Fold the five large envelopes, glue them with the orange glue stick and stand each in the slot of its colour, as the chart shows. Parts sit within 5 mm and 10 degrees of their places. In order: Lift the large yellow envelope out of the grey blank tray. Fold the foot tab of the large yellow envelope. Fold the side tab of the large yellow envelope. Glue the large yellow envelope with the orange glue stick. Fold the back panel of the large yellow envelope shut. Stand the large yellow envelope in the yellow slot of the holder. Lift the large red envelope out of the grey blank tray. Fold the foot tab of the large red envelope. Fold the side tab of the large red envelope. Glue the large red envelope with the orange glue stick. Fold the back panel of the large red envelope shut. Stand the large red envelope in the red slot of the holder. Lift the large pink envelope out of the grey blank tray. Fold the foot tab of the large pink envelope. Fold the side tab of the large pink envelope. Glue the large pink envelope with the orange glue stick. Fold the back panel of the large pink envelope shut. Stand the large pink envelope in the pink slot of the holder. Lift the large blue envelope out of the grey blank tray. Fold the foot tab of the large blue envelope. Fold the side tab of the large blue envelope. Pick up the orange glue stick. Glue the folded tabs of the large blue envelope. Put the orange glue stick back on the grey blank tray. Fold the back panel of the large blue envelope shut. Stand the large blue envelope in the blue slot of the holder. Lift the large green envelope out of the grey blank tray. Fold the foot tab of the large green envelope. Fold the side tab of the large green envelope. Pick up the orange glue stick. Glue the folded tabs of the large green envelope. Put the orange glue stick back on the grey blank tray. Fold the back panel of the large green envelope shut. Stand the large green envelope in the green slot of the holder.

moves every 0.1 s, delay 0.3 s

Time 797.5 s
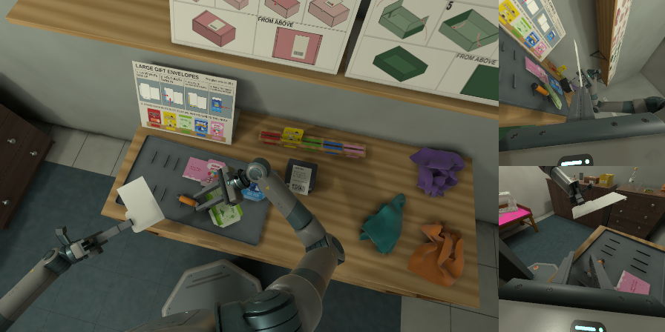C569 R454749309421554473471505595037e563734266 L403737290588490547507406467000e312711186

R492512504538473496503
R493511504537472495500
R493511504536471494500 L501499499
R493511504535469494500
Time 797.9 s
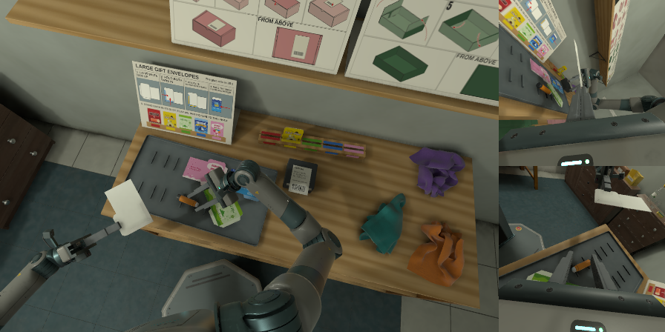C569 R451753311428567481447465577044e561733270 L395737288588489547507406467000e310708184

R494511504534468493500
R494510504533467492500
R495510504532466492503e490491522
R495509504530465491500e489491522
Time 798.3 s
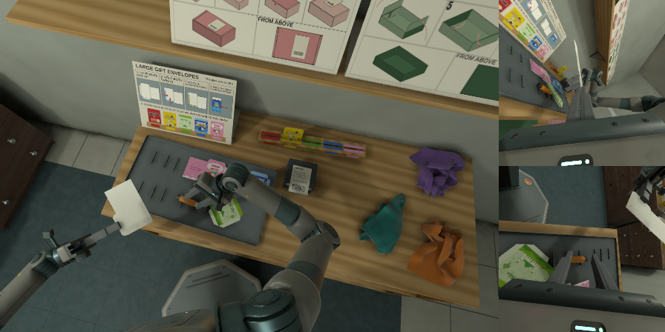C569 R448757312438577490425444536047e559730276 L395737288588489547506406467000e310708184

R495509504529464490500e488490523
R496509504527463489500e487489524
R496509504526463489500e487488525
R497509504525462488500e487487525
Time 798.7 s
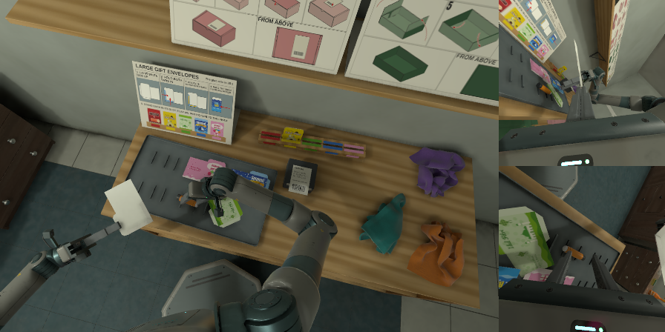C569 R446761314447585498416448484050e557727284 L395737288588489547506406467000e310708184

R497509504524462488500
R497509504523461487500
R497508504520464488500e486481527
R498505503514474491500e490484522
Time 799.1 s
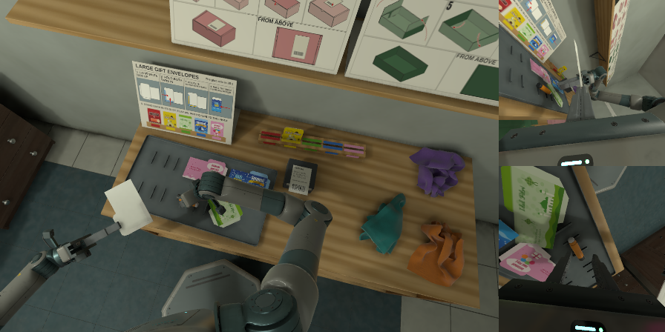C569 R444764315458591505428470438050e553723291 L395737288588489547506406467000e310708184

hold
L501499499
hold
hold
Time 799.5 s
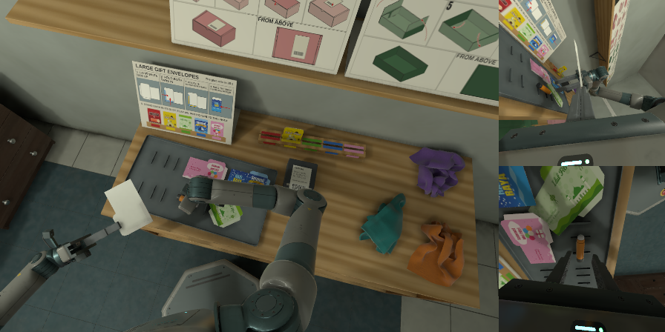C569 R443767317467594511457496410050e548718300 L395737288588489547506406467000e310708184

R501501499500500500487
R499509500501499500500e500496503
R497518501501498500492e500494505
R496523502501497500500e499495505
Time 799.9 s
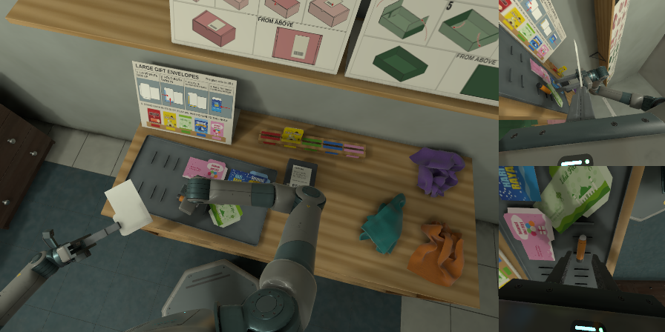C569 R443767317468594512461499408050e548717301 L395737288588489547506406467000e310708183

R496523501501498500500e498495506
R496520501e497495506
R496517501e496495506
R496515501
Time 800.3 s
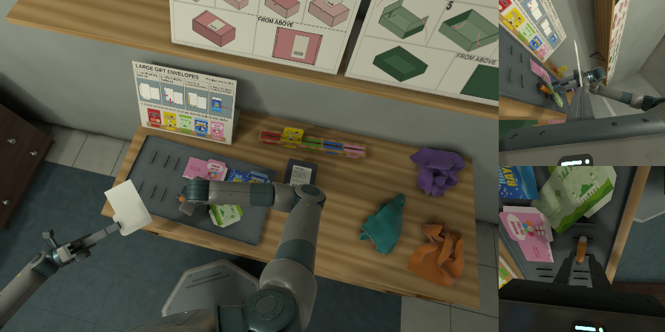C569 R442772317468594512463499407034e548716302 L395737288588489547506406467000e310708183

R496514501
R497509501
R499505500
hold
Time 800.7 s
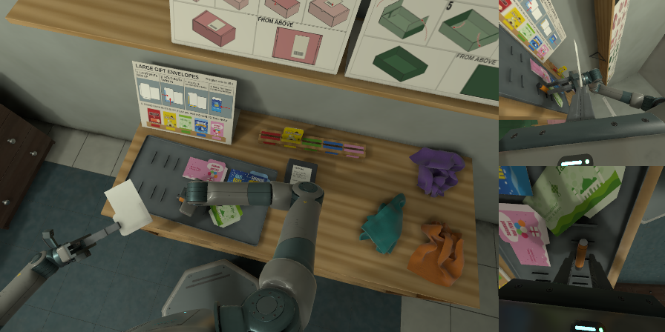C569 R440778318468594513464500407034e547715304 L395737288588489547506406467000e310708183

hold
hold
R501499500500500500466
hold
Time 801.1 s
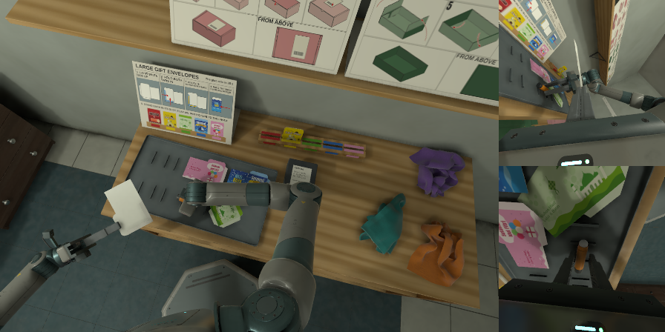C569 R439781318468594513464500407034e546715303 L395737288588489547506406467000e310708183

hold
hold
hold
hold
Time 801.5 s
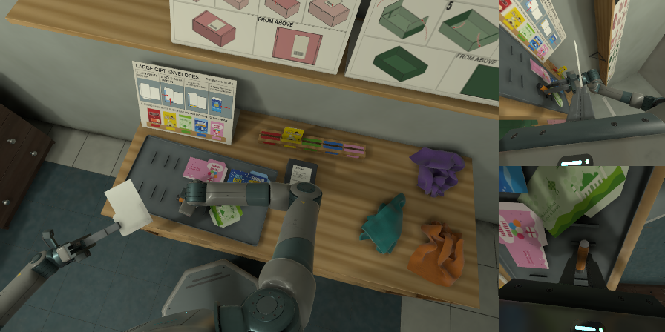C569 R439781318468594512464500407021e546715303 L395737288588489547506406467000e310708183

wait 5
R501499500
hold
hold
R502485500499502501500
R504472500497506502500
R509467500490517505500
R515470501482528508500
R519475501476538510500
R522477502473543511500
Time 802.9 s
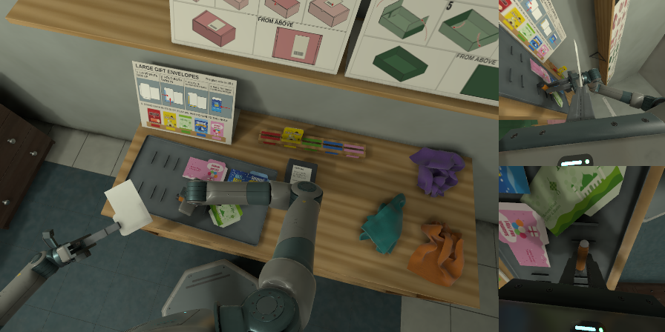C569 R440777318468594512461499408021e546714304 L395737288588489547506406467000e310708183

R522479501471545510500
R521479502469545509500e527503481
R520479501468544508500
R519479500466543507500 L503499500
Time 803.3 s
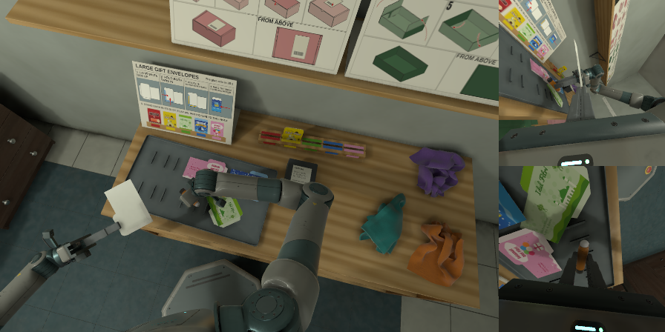C569 R445769319462592504432475431021e554713301 L395737288588489547506406467000e310708183

R519479500465543505500 L515499503
R518479499464542504500 L530499507
R517480498463541503500 L542499510
R516480497462540502500 L547499512
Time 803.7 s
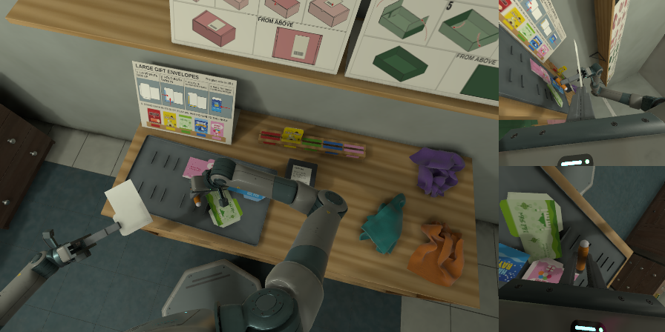C569 R451762320452588493414452485021e563713295 L395737288588489547507406467000e310708184

R515479497460539501500 L548500512
R514479496459537500500 L547499512500500501500
R513479495458536499500 L547500512
R512479494457534497500 L547499512
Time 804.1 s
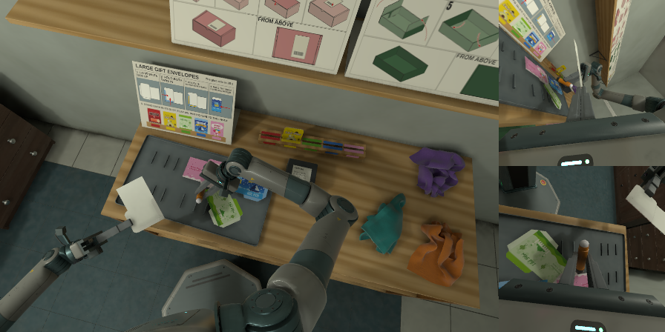C569 R457756319443580482423455546021e570713291 L406737291588489547506406467000e314713188

R510480494456533496500 L548499511
R510480493455532495500 L545499511
R509480492454530494500 L532500508e516515516
R508480491453528494500 L517499504
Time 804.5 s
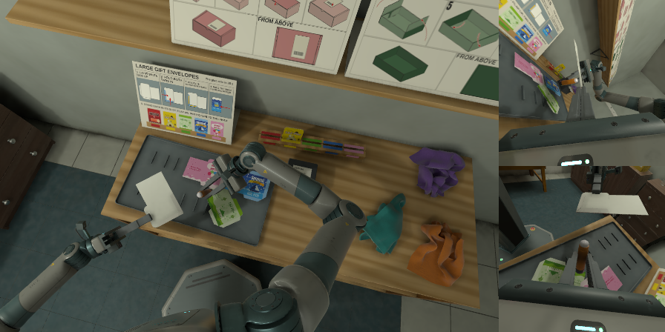C569 R461749318434570472451489587021e574711287 L422737295588490547507406467000e319720195

R506479491452526493500
R505479490451525492500
R504480489450523491500
R503481489449521490500
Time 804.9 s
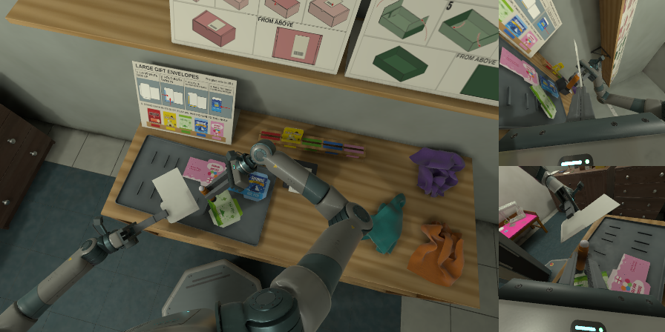C569 R464743316427557463484538591021e578710285 L434737299588490547507406467000e324725201

R502481488448518489500
R502480487448516489500
R500480486448513488500
R499481485447511488500
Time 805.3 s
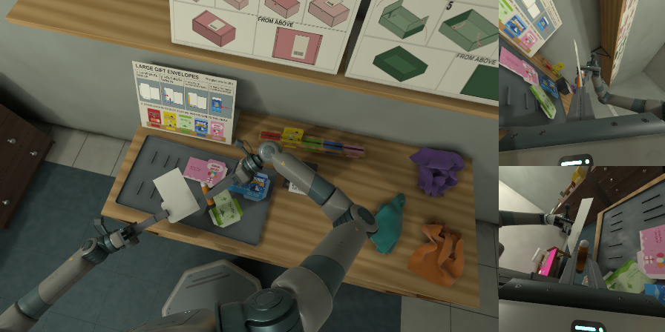C569 R466736313421542456512582556021e581709283 L434737299588490547507406467000e325725201

R498481485447509488500
R497482484447507487500
R496482483447504487500
R495482482446501487500
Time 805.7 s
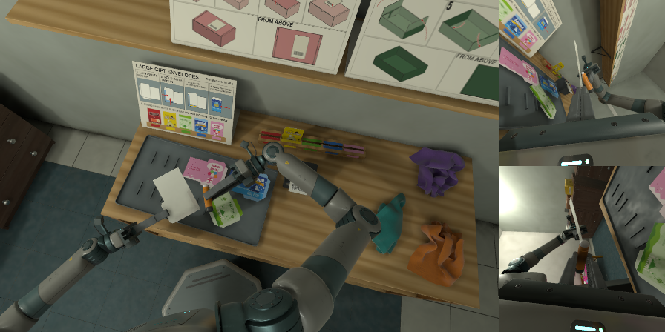C569 R466730309417524450529596498021e582708283 L434737299588490547507406467000e325725201

R493483482446499487500
R493484483449498488500
R494488487463498491500
hold
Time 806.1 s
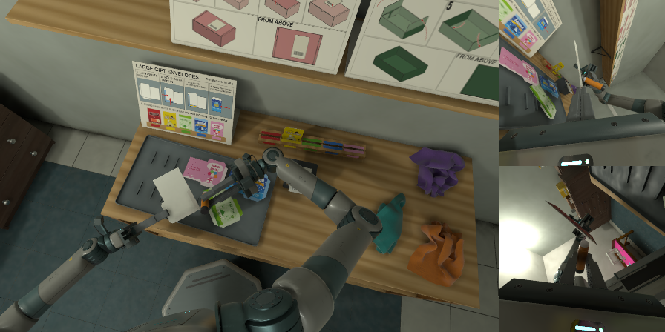C569 R465725304416504446540572443021e583708282 L434737299588490547507406467000e325725201

hold
hold
hold
hold
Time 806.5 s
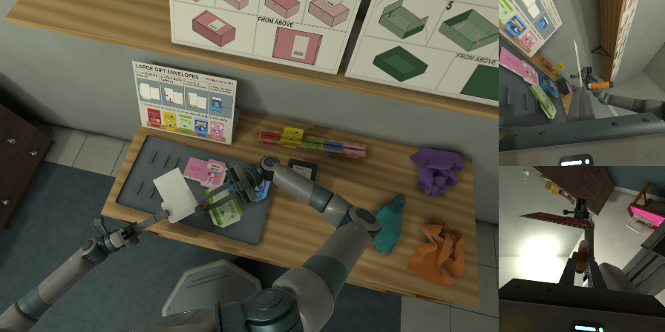C569 R463721299416488446547534419021e582709281 L434737299588490547507406467000e325725201

hold
hold
hold
R499499498
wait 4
R488505495
R478511492499500500500
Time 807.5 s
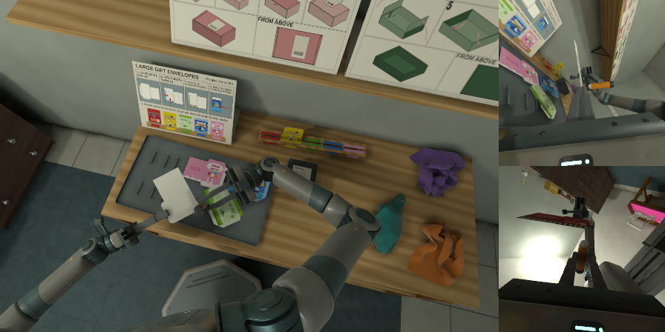C569 R463721299416488447547533418021e582709281 L434737299588490547507406467000e325725201

R478516494
R484518500
R489512508
R490503514
R489496518
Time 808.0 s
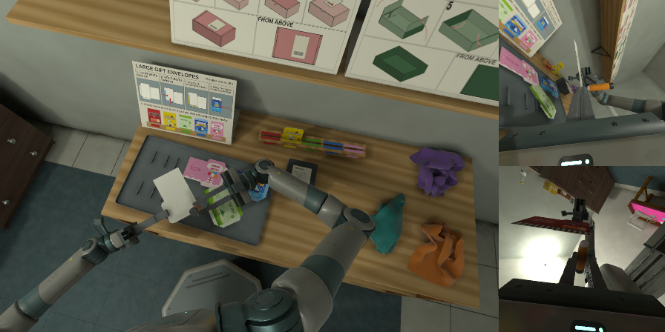C569 R458723298417487446548532418021e579712282 L434737299588490547507406467000e325725201

R488493520
R488492520
R488491520
R488491520
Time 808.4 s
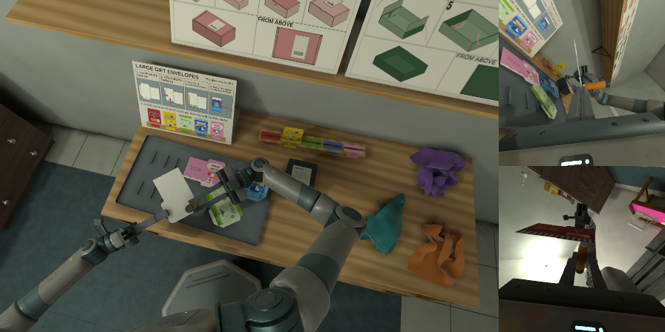C569 R454726301417487446548532418021e574714284 L434737299588491547508406467000e324725201

R488491519
R491494513
R496495506
R500492498
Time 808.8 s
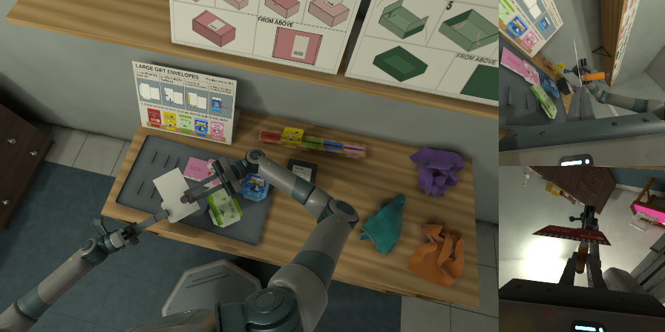C569 R450723308417487446548532418021e569714289 L434737299587491548508406467000e324725201

R504488490
R510492479
R515500469
R520508460
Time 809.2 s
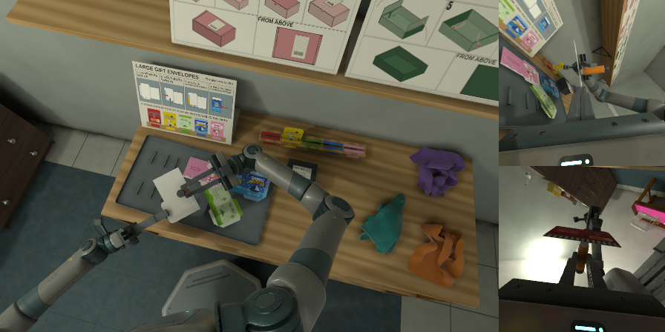C569 R448721312416487447548532418021e567714291 L434737299588491547508406467000e324725201

R521512459
R516513470
R508513485
R502513497
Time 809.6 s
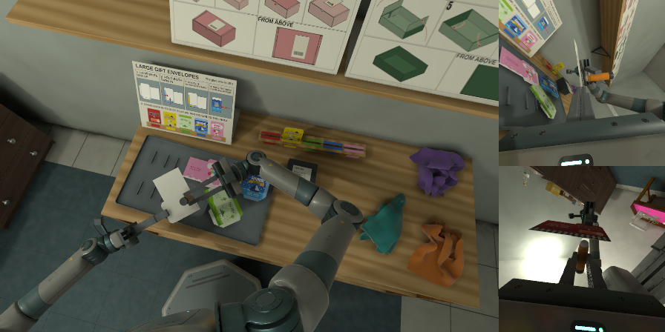C569 R452721303416488447547532418021e574713287 L434737299588490547507406467000e325725201

R498513502
R492509498501500499500
R486505493
R481503488
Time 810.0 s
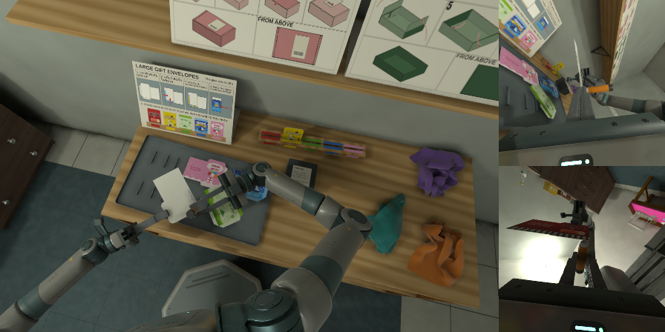C569 R456725296416487447547532418021e578713282 L434737299588490547507406467000e325725201

R478502487501500499500
R478502487501501498500
R477501487
R478501487501501498500
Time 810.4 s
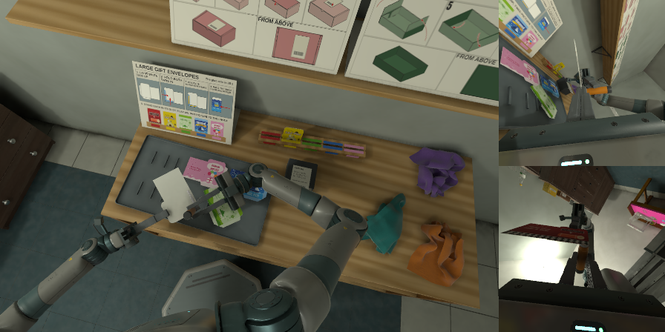C569 R453728295416488447548532418021e575715282 L434737299588491547508406467000e324725201

R477501487
R478501487e487510500
R479502487501501499500
R484501491
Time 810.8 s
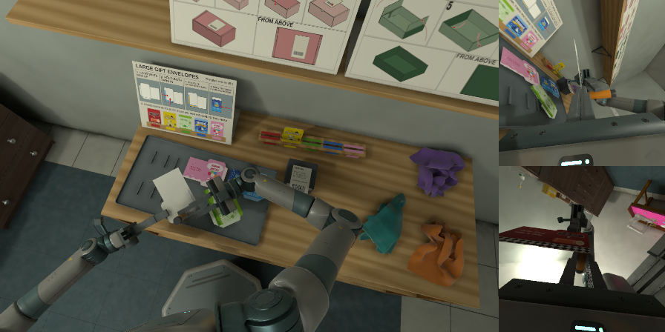C569 R445728291416490447548532418021e573717282 L434737299588491547508406467000e324725201

hold
R497500498500500499500
hold
hold
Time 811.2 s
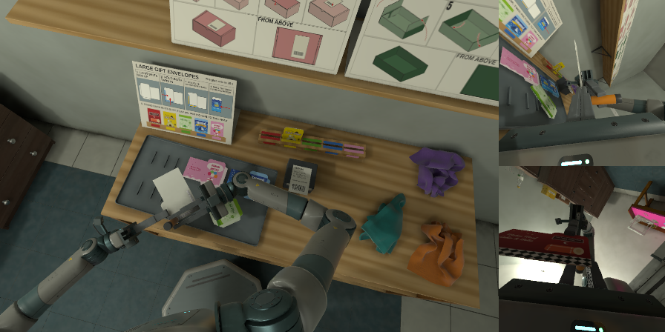C569 R439729287415491447547533418021e569720282 L434737299588491547508406467000e324725201

hold
R507490499
R516481502500500501500
R533478513
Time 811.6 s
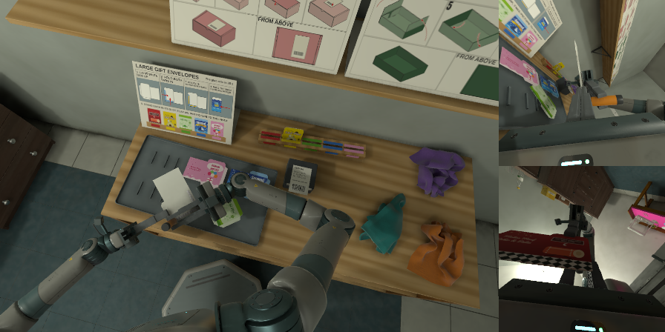C569 R438729287415492447548532418021e569720283 L434737299588490547508406467000e325725201

R548481526499499503500
R557486535501499504500
R557491540504500506500
R545500544516505510500
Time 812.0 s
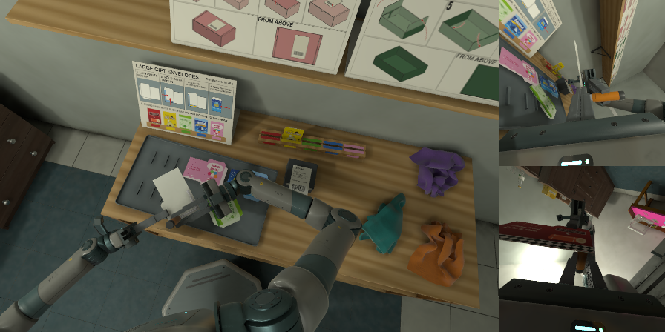C569 R444724289415491447547532418021e573717283 L434737299588490547507406467000e325725201

R530509547529509514500
R515517546540512517500
R506521545547513517500
R499524541550512517500
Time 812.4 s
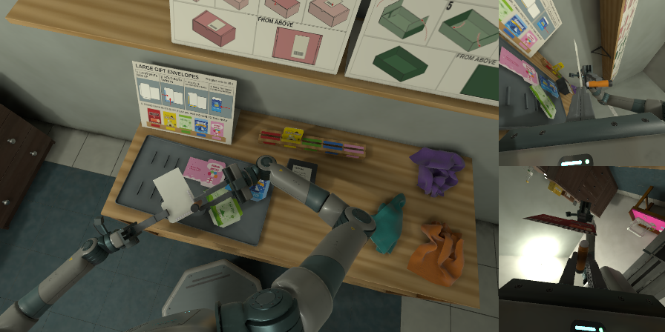C569 R461722303415490449543543421021e580711282 L434737299588490547507406467000e325725201

R495526538552512516500
R490527532553510514500
R486527528553508513500
R482528523554506511500
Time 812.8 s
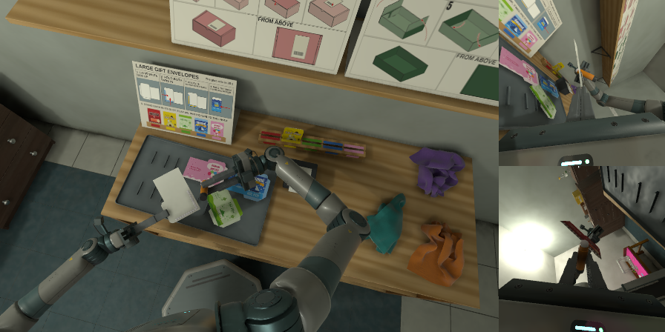C569 R463729318410497457521584450021e577714281 L434737299588490547507406467000e325725201

R478528519554504510500
R473529513555502508500
R469530509555501507500
R465531504555499506500
